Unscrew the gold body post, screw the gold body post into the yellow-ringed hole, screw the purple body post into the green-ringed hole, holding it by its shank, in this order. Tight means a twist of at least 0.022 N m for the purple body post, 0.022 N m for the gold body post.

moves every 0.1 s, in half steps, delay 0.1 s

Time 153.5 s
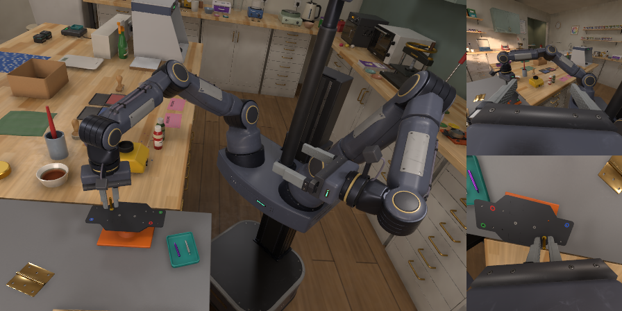C535 R438657396500600500411500455015e465592469 L544591385426507566567503574110e618557411

R500502502500382500500
R502500502500380502500
R502500502500382502500
R502500502500382500500
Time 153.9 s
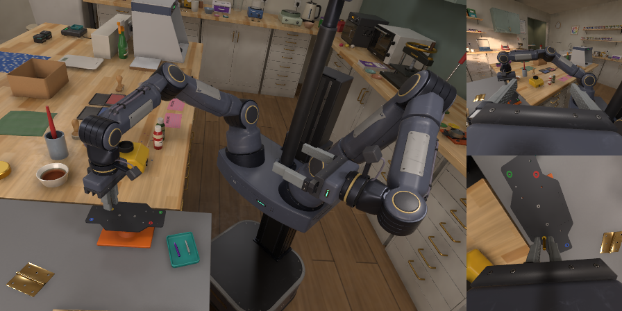C535 R438657395500600500480500402015e462595470 L544591385426507566567503574110e618557411

R500502502500386500500e489518502
R500502500500406500500
R502502502500432500485
R502498502500466500500
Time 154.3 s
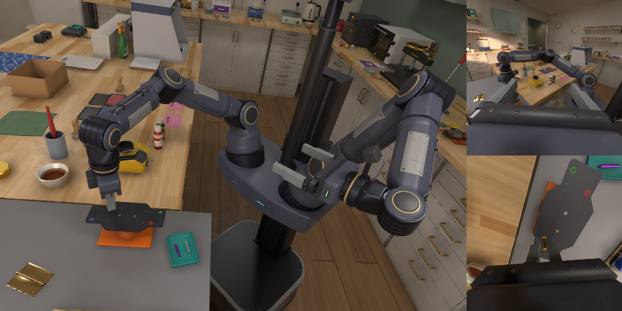C535 R438657395500600500548500412015e460598470 L544591385426507566567503574110e618557411

R500500502500488500500
hold
hold
hold
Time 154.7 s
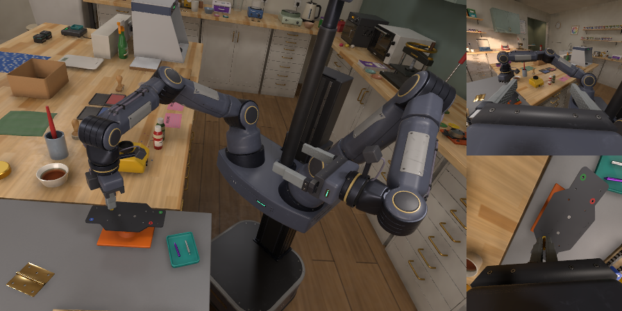C535 R438657395500600500561500421005e460599470 L544591385426507566567503574110e618557411

R502502502500504500500
R502502502500524500500
R502502502500550500500
R502502502500582500500
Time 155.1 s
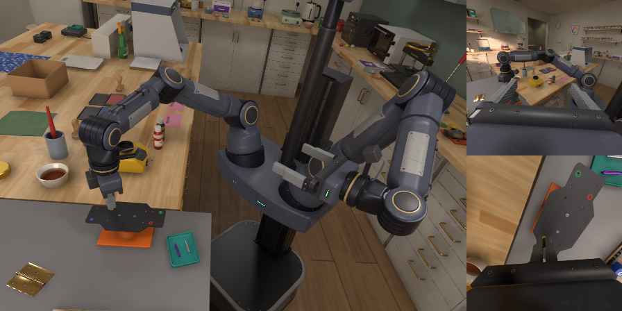C535 R438657395500600500550500413005e460598470 L544591385426507566567503574110e618557411

R502502502500606500500
R502502502500616500500e504492499
R502502502500616500500
R502502502500616500500
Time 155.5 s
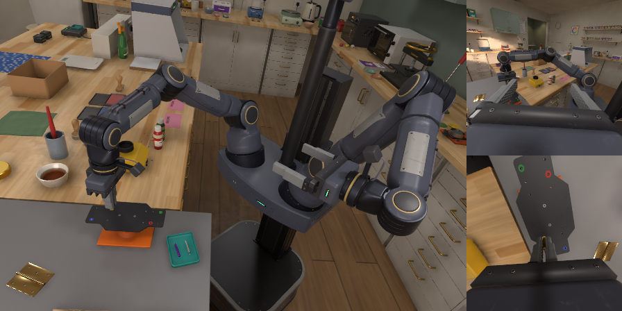C535 R438657395500600500474500403005e462596470 L544591385426507566567503574110e618557411

R502502502500618500500
R502502502500616500500
R502502502500618500500e507492493
R502502502500620498500
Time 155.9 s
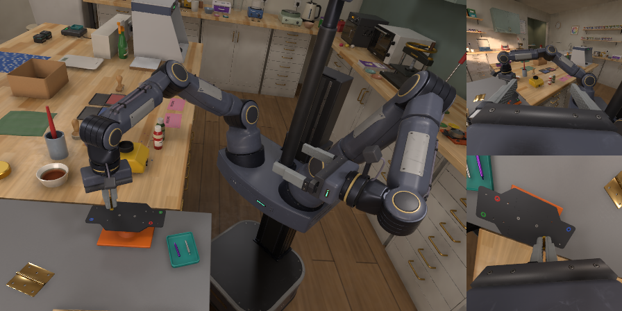C535 R438657395500600500409499459005e464593470 L544591385426507566567503574110e618557411

R502502502500618498500
R502502502500618500500
R502502502500618500500
R502502502500618500500
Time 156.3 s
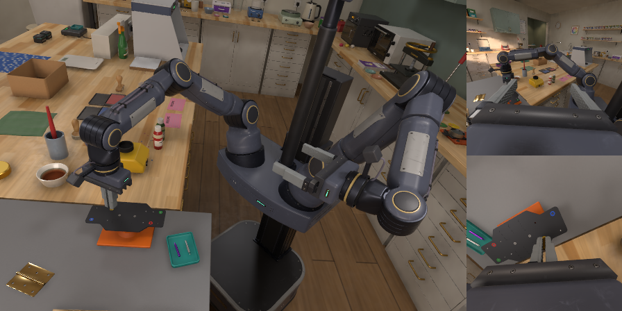C535 R438657395500600500411500545005e467591468 L544591385426507566567503574110e618557411

R502502502500618498500e510494492
R502502502500616498500
R502502502500618500500
R502502502500616500500
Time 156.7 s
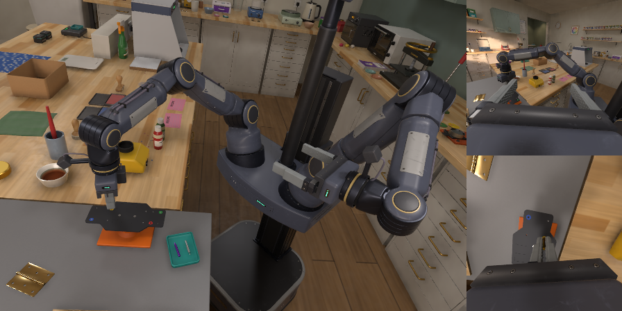C535 R438657395500600500478500598005e469589467 L544591385426507566567503574110e618557411

R502502502500620500500
R502502502500618500500e509494494
R502502502500616500500
R502502502500616500500
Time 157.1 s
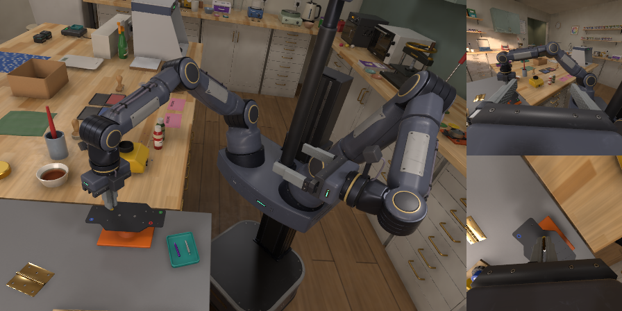C535 R438657395500600500562500579005e472586465 L544591385426507566567503574110e618557411

R502502502500620500500
R502502502500618500500
R502502502500614500500
R502502502500592500500
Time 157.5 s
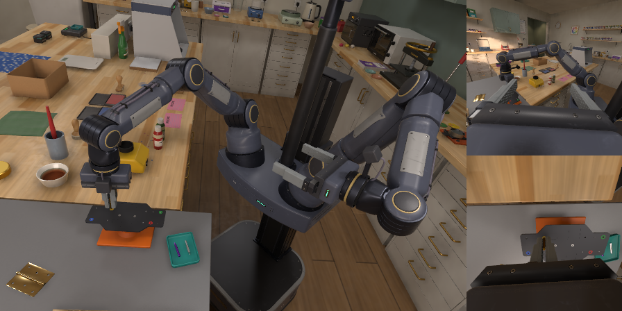C535 R438657395500600500600500501005e476585463 L544591385426507566567503574110e618557411

R502502502500568500510
R502502502500536500500
hold
hold
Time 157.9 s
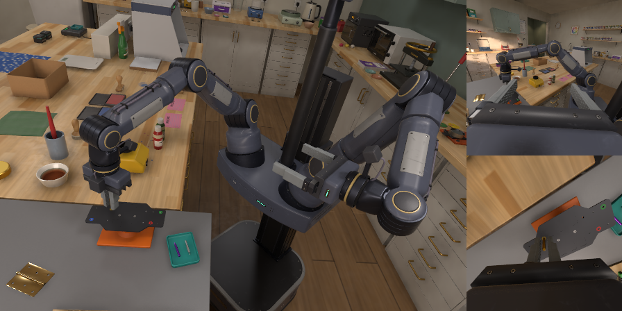C535 R438657396500600500592500460015e478584461 L544591385426507566567503574110e618557411

hold
hold
R500500500500476500500
R500500500500446500500
R500500502500416500500e484506511
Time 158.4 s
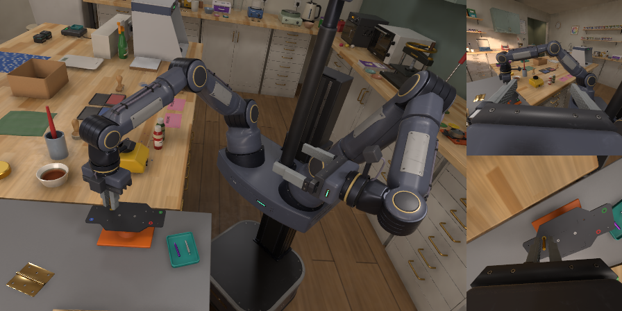C535 R438657395500600500596500472015e478584461 L544591385426507566567503574110e618557411

R500500502500396500500
R500502502500386500500
R502502500500382500500
R502502502500380500500
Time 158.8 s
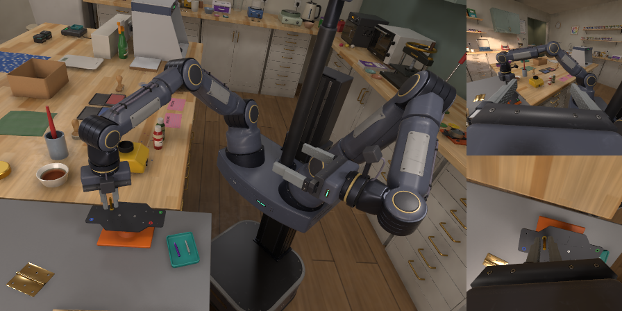C535 R438657395500600500588500548015e475586463 L544591385426507566567503574110e618557411

R502500502500382500500
R502500502500382500500e481510513
R500500502500380500500
R500502502500380500500
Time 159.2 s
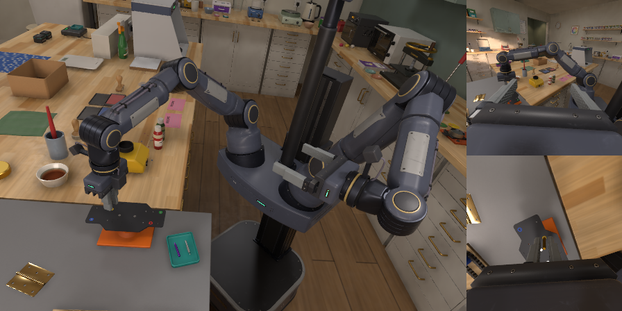C535 R438657395500600500529500596015e472587465 L544591385426507566567503574110e618557411

R502502500500382500500
R502502502500382500500
R500502502500384500500
R502500502500382500500
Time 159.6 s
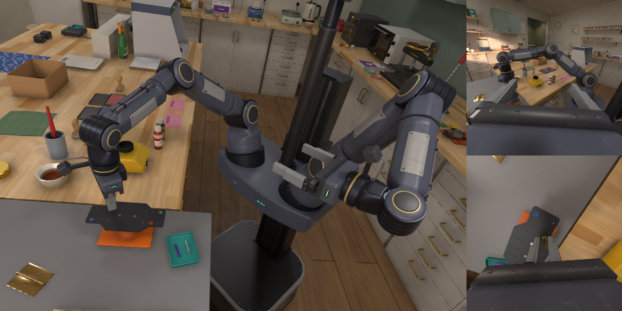C535 R438657395500600500434500576015e469589467 L544591385426507566567503574110e618557411

R502500502500384500500e484514507
R500500502500382500500
R500502502500380500500
R502502500500380502500
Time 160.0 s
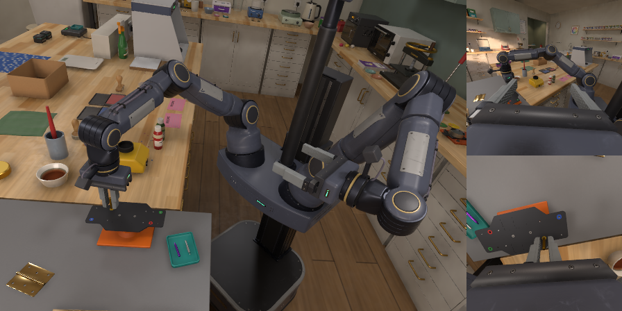C535 R438657395500600500400500498015e466592468 L544591385426507566567503574110e618557411

R502502500500380502500
R502500502500382500500
R500500502500382500500e485516505
R500500502500380500500
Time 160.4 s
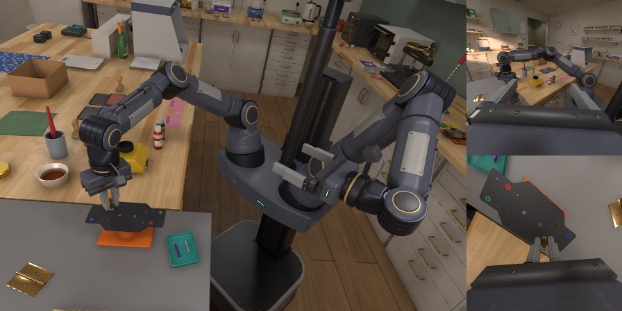C535 R438657395500600500430500428015e464594469 L544591385426507566567503574110e618557411

R500502502500380500500
R502502502500380500500
R502502500500386502500
R502500502500406500500
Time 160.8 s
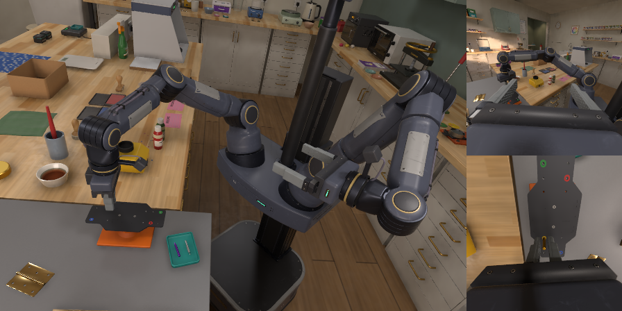C535 R438657395500600500523500403015e461597470 L544591385426507566567503574110e618557411

R502500502500434500485e493512503
R500502502500464500500
hold
R502500500
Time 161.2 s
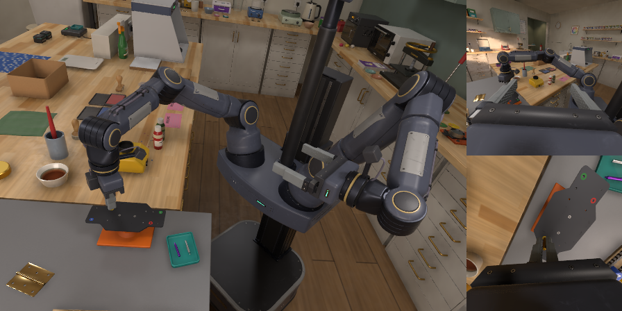C535 R438657395500600501561500421006e460599470 L544591385426507566567503574110e618557411

R502500502498506500500
R502500502498526500500
R502500502500550500500
R502500500502580500500
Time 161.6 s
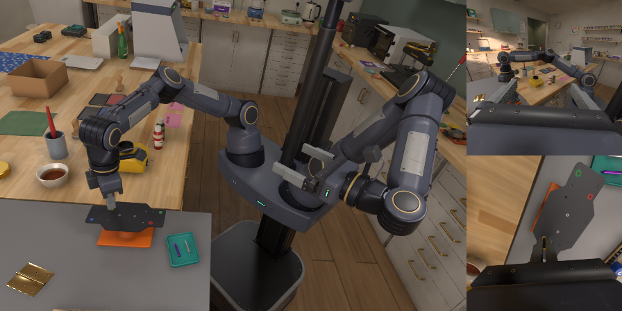C535 R438657395500600500550500413005e460598471 L544591385426507566567503574110e618557411

R502500500500606500500
R502500500500616500500
R502500502500616500500e506490499
R502500500500616500500
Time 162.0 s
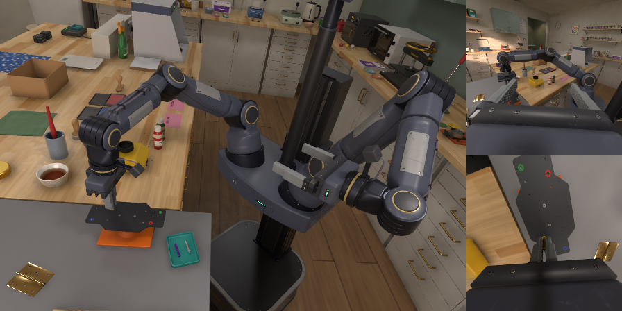C535 R438657395500600500475500403005e462596470 L544591385426507567567503574110e618557411

R502500500500620500500
R502500500500616500500
R502500500498616500500
R502500500498618500500e506490499
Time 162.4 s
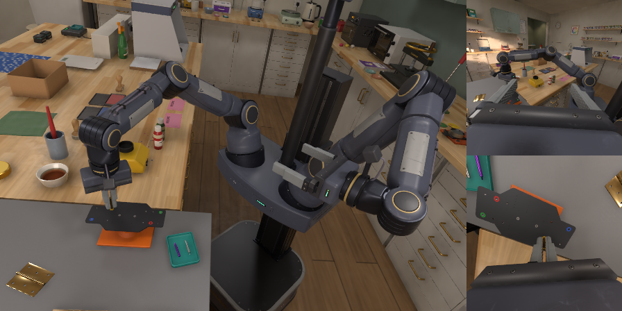C535 R438657396500600501414500449005e464593469 L544591385426507566567503574110e618557411

R500500500500620500500
R500500500500616500500
R500500500500620500500
R500500500498620500500
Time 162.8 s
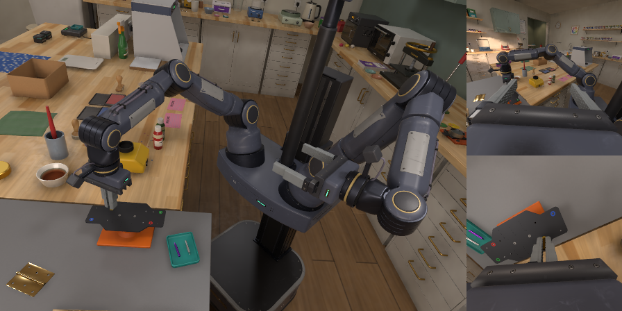C535 R438657396500600501406500534005e466591468 L544591385426507566567503574110e618557411

R500500500500618502500
R500500500500616502500e511492496
R500500500498618500500
R500500500498620500500
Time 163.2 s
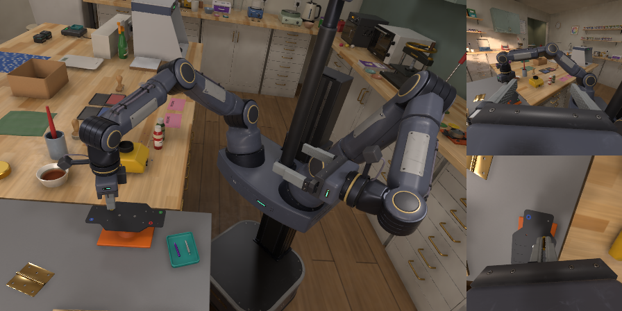C535 R438658395500600501479499598005e469589466 L544591385426507566567503574110e618557411

R500500500500616500500
R500500500500618500500
R500500500498618502500
R500500502500616502500
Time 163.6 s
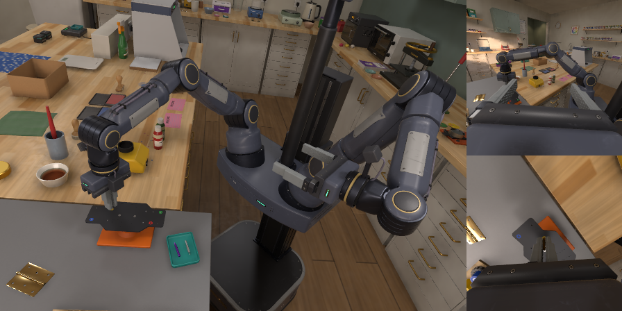C535 R438658395501600501554499584005e472587464 L544591385426507566567503574110e618557411

R500500502500618500500e511494494
R500500502500618500500
R502500502500612502500
R502500500500594502500
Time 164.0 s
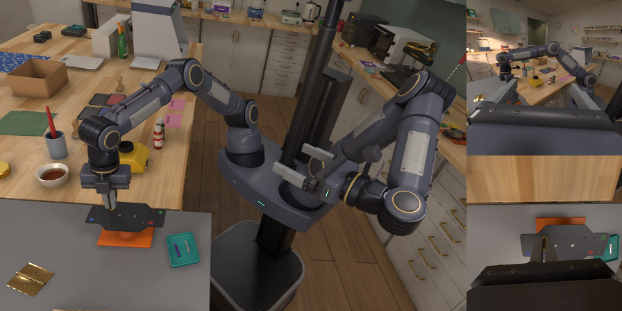C535 R438658395500600500600500502005e475585463 L544591385426507566567503574110e618557411

R502500500500568500510
R502500500500536500500
hold
hold
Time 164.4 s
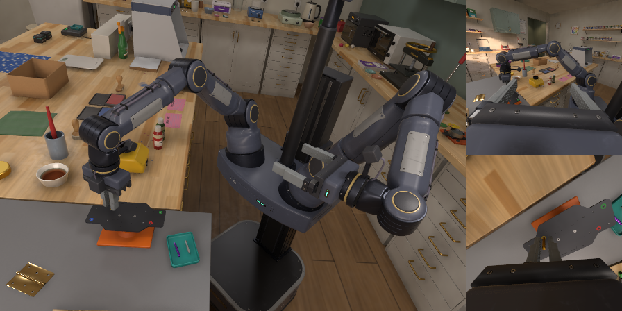C535 R438657395500600500592500460015e478584461 L544591385426507566567503574110e618557411

R499502504500500500500
hold
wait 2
R502500502498476500500
R502500502500446500500
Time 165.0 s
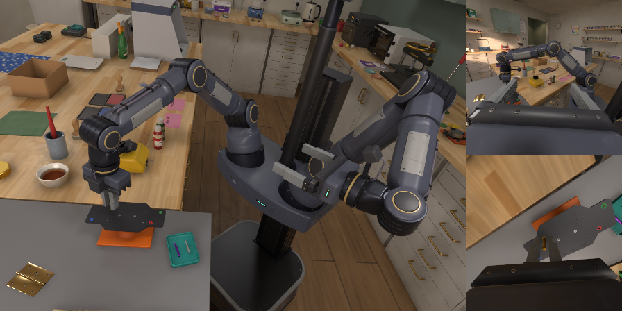C535 R438657395500600500592500462015e478584461 L544591385426507566567503574110e618557411

R500500502500416500500
R500502500500394500500
R500502502500384500500e479510512
R502500502500382500500
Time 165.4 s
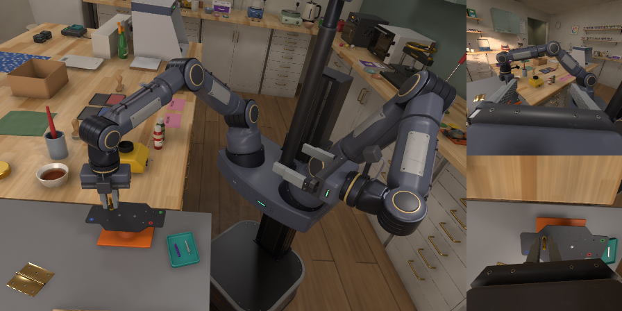C535 R438657395500600500596500528015e476585462 L544591385426507566567503574110e618557411

R502500502500382500500
R502500502500382500500
R500502502500384500500
R500502502500380500500
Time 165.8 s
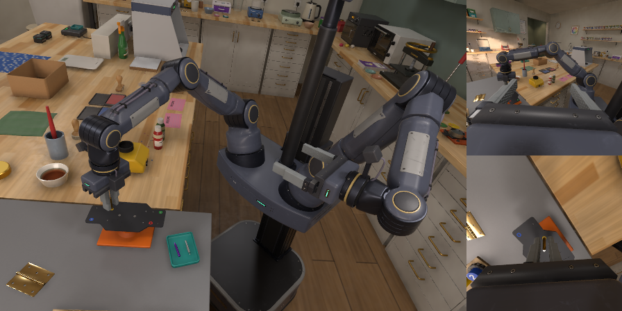C535 R438657396500600500539500592015e472587465 L544591385426507566567503574110e618557411

R502502500500380500500e482512511
R502502500500384500500
R502502502500380500500
R502500502500380500500
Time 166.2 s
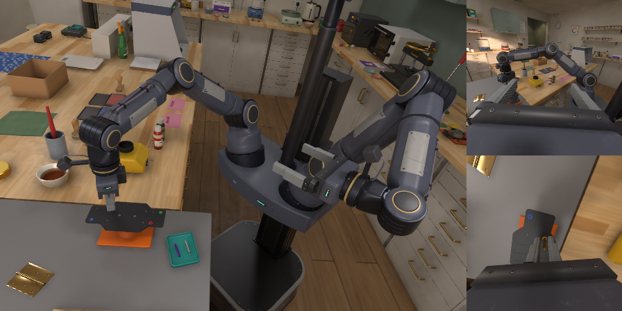C535 R438658395500600500452500588015e469589467 L544591385426507566567503574110e618557411

R500500502500382500500
R500500502500382500500
R502500502500384500500e486514508
R502500502500382502500
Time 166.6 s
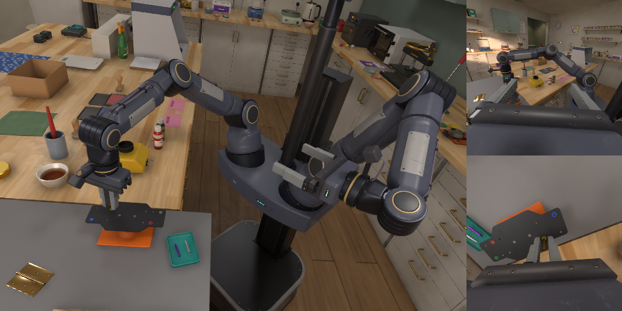C535 R438657395500600500402500518015e466591468 L544591385426507566567503574110e618557411

R502502500500382502500
R502502500500382500500
R500502502500384500500
R500500502500384500500
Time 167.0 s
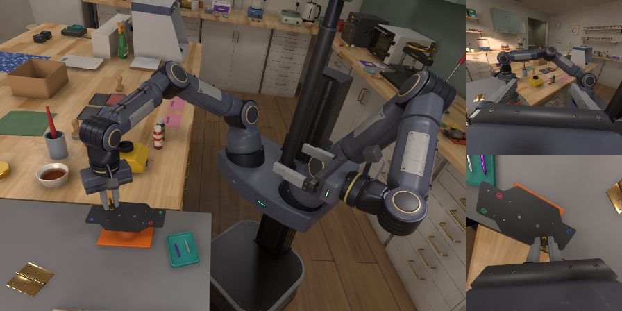C535 R438657395500600500418500443015e464594469 L544591385426507566567503574110e618557411

R502500502500384500500e487516504
R502502502500380500500
R502502502500382500500
R502500500500386502500
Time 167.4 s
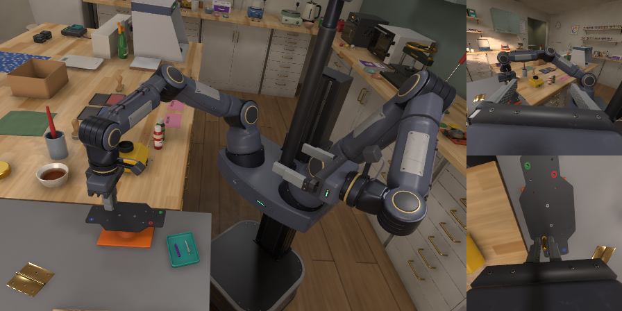C535 R438657395500600500503500400015e461597470 L544591385426507566567503574110e618557411

R500500502500406502500
R500502502500434500485
R502502502500464500500
hold
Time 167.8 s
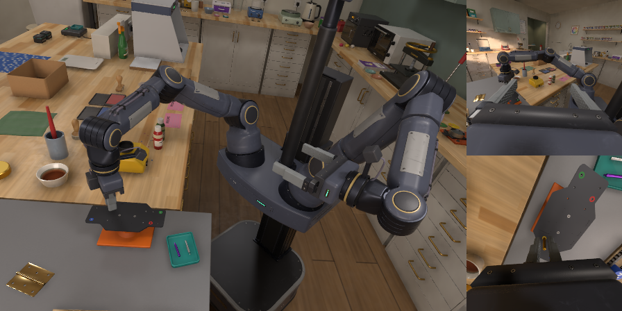C535 R438658395500600500561500421015e460598470 L544591385426507566567503574110e618557411

hold
R500500500
hold
R500500500498504500500
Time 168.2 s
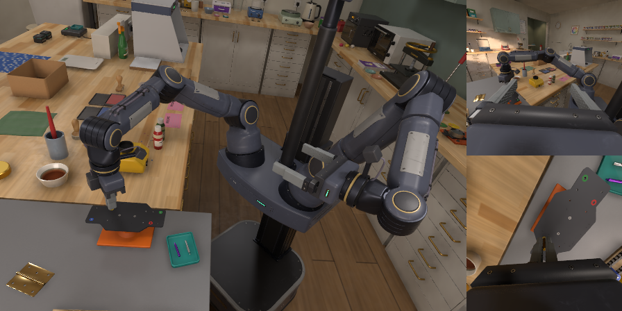C535 R438658396500600500563501422005e460598470 L544591385426507566567503574110e618557411

R500500500498526500500e498502502
R500500500500552500500
R500500500500582500500
R500500500500606500500
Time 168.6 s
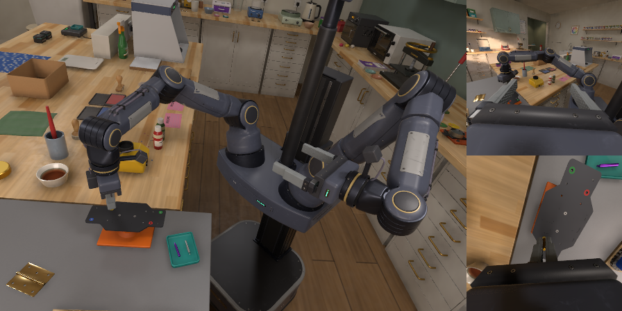C535 R438658395500600501540500408005e460598470 L544591385426507566567503574110e618557411

R500500502500618500500
R500500502500620502500e506490499
R500500502500620502500
R500500502500616500500
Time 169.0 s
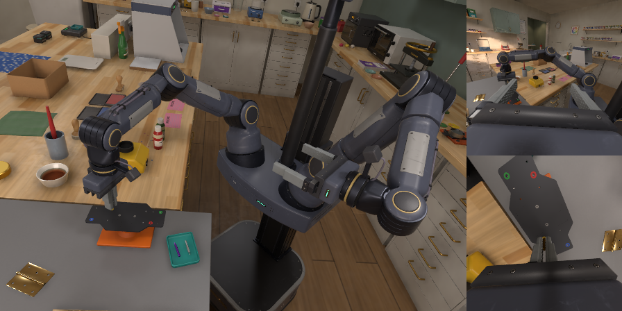C535 R438658395500600500455500411005e462596470 L544591385426507566567503574110e618557411

R500500502500618500500
R500500502500618500500
R500500502500618500500
R502500502500618500500e509490496
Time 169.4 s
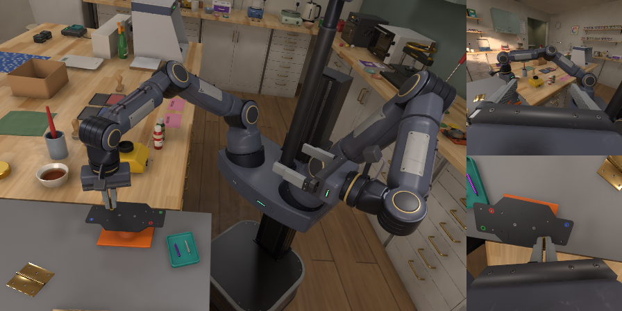C535 R438658395500600500402500480005e465593469 L544591385426507566567503574110e618557411

R502500502500616500500
R502500502500620500500
R502500502500618500500
R502500502500618500500
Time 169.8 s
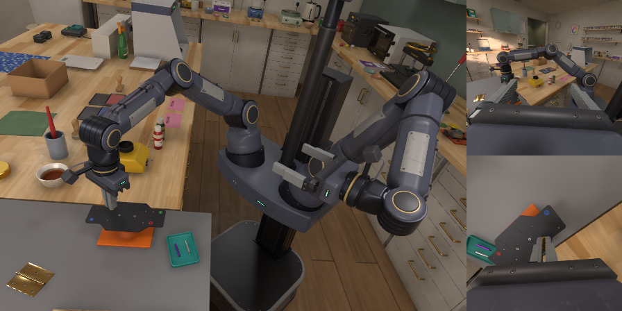C535 R438658395500600500422500563005e467590468 L544591385426507566567503574110e618557411

R502500502500620500500e509494494
R502500500500618500500
R502500500500618500500
R502500500500620500500
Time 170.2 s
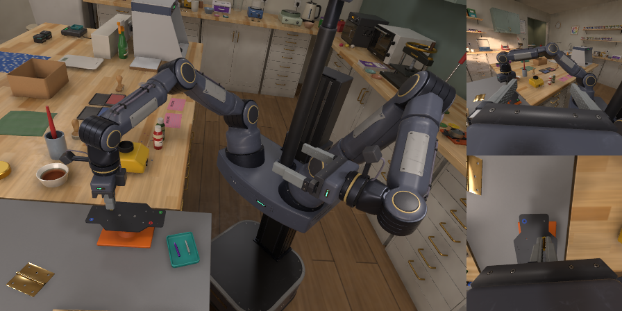C535 R438658395500600500500500600005e470588466 L544591385426507566567503574110e618557411

R502500500498618500500
R502500500498616500500
R502500500500618500500
R502500500500616500500e511494494
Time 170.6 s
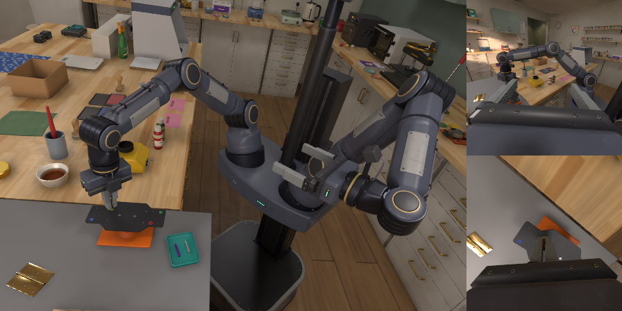C535 R438658396500600500578500563005e473586464 L544591385426507566567503574110e618557411

R502500500500618500500
R502500500498616500500
R500500500500594502500
R500500500500568500510
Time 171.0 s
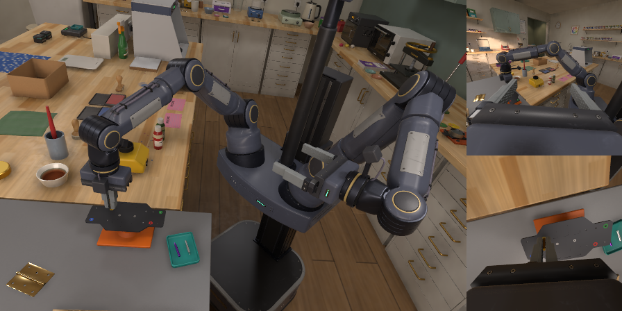C535 R438658396500600500598500482005e476585462 L544591385426507566567503574110e618557411

R500500500500536500500
hold
hold
R500502502498500500500
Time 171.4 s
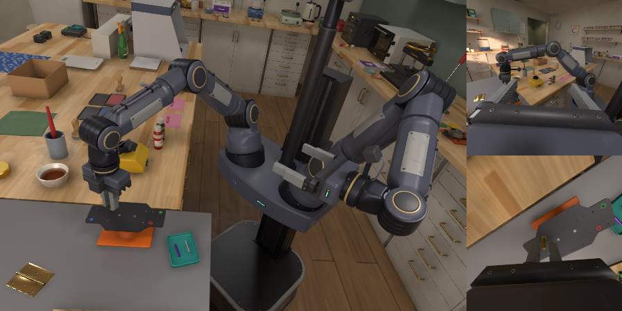C535 R438657395500600500592500461015e478585461 L544591385426507566567503574110e618557411

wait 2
R502500502
hold
R502500502500496500500
R502502502500476500500
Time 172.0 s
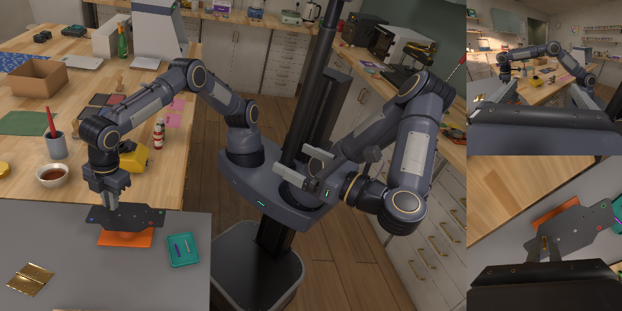C535 R438657395500600500592500460015e478584461 L544591385426507566567503574110e618557411

R502502502500450502500
R502500502500418502500
R502500502500392500500
R499500504500384500500
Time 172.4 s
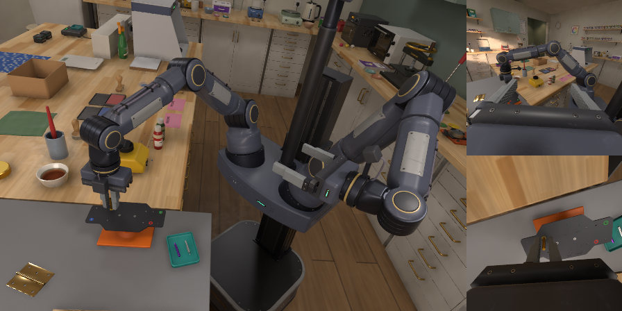C535 R438658395500600500600500496015e477584462 L544591385426507566567503574110e618557411

R500502502500382500500e479510512
R502500500500382500500
R500502502500384500500
R502502502500382500500
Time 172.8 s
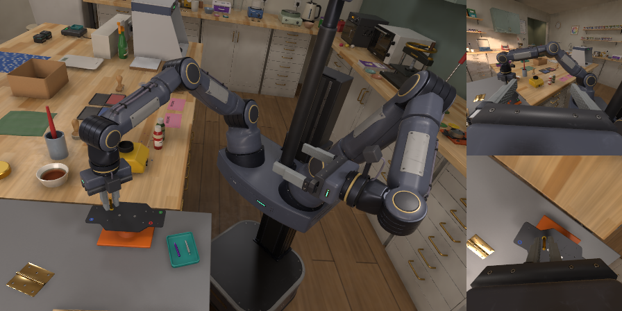C535 R438657395500600500566500575015e473586465 L544591385426507566567503574110e618557411

R502502502500380502500
R502500502500382502500
R500500502500380500500e482514509
R500500500500380500500
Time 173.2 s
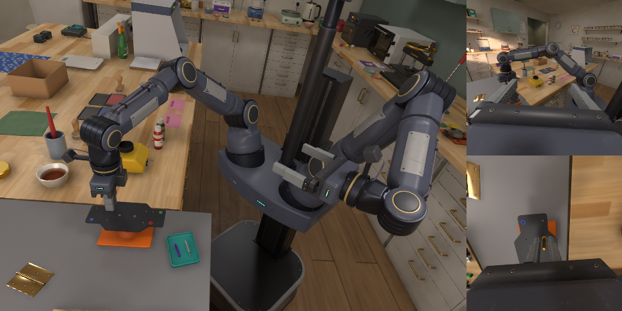C535 R438657396500600500484500599015e470588466 L544591385426507566567503574110e618557411

R500502502500382500500
R502502502500382500500
R502502502500380500500
R502500500500380502500
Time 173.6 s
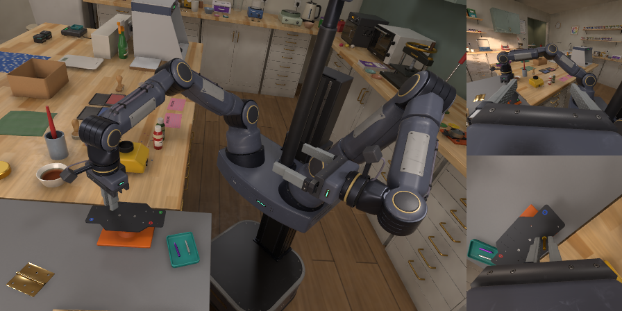C535 R438658396500600500413500550015e467590468 L544591385426507566567503574110e618557411

R502500502500382502500e485514505
R502502502500382500500
R500502502500382500500
R500500502500382502500
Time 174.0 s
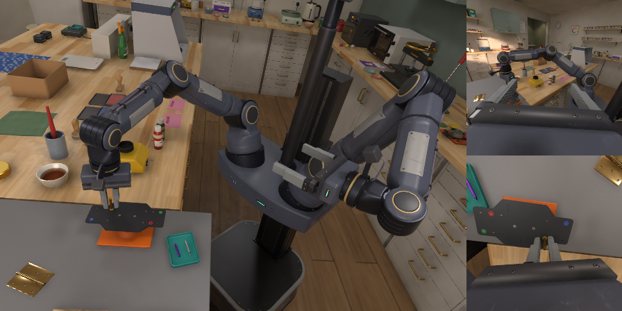C535 R438658395500600500407500463015e464593469 L544591385426507566567503574110e618557411

R502500502500380502500
R502502500500382500500
R500502502500382500500e487516502
R500500502500382500500
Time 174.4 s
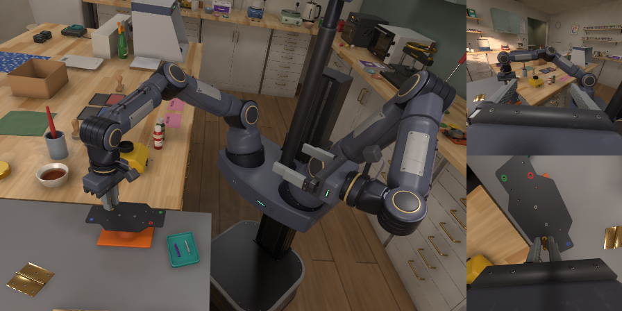C535 R438658396500600500460500408015e462595470 L544591385426507566567503574110e618557411

R502500502500386500500
R502502500500406502500
R502502502500430502485
R502500502500464500500
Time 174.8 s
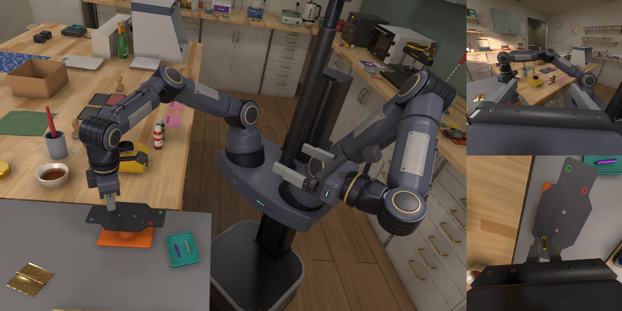C535 R438658395500600500549500413015e461598470 L544591385426507566567503574110e618557411

R500500502500488500500
hold
hold
hold
